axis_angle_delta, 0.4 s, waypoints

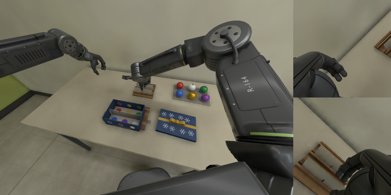R 591 -75 103, 0 0 -100, 91 -40 0, 22, tips 13 22 105, 20 57 106, 5 56 106, -8 34 55, -18 33 50. L 637 151 222, 0 -1 -100, -89 46 0, 38, tips 13 -14 104, 20 -64 105, 5 -64 105, -8 -34 56, -18 -33 50. Base. Camera 132 -14 527, 65 -12 -75, -18 -98 0

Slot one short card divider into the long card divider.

right position: 2.2 -2.2 -2.1; rotation: 0.38 -0.19 0.90 0.5; gripper: 2.2; thumb: 0.0 0.0 0.0; index: -0.1 0.0 0.0; middle: 0.0 0.0 0.0; ring: 0.0 0.0 0.0; little: 0.0 0.0 0.0
left position: 0.0 0.0 0.0; rotation: 0.91 0.42 0.04 0.1; gripper: 3.8; thumb: 0.0 0.0 0.0; index: 0.0 0.0 0.0; middle: 0.0 0.1 0.0; ring: 0.0 0.0 0.1; little: 0.0 0.0 0.0
base: 0.0 0.0 0.0
